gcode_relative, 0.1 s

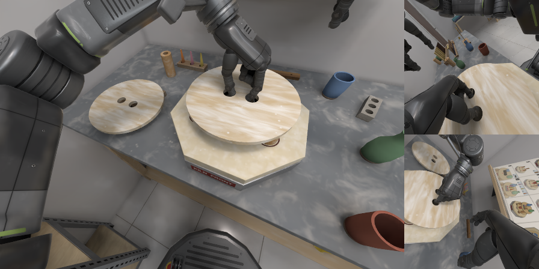R 535 -178 259, 18 -18 -97, 70 71 0, 83, tips 15 -3 124, 24 96 126, 7 96 126, -10 40 66, -21 39 60. L 519 -8 132, -3 0 -100, 26 97 0, 10, tips 15 -30 124, 15 -65 125, 7 -45 63, -11 -43 56, -22 -42 51. Base. Camera 252 16 358, 54 16 -83, 18 -98 -7

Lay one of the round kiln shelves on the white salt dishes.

T1 G91 G1 X0.0 Y0.0 Z0.0 A0.0 B0.0 C0.0 S83.2
T2 G91 G1 X0.2 Y0.1 Z10.0 A0.0 B0.0 C0.0 S12.2
T2 M100 (thumb) -0.1 1.3 0.0
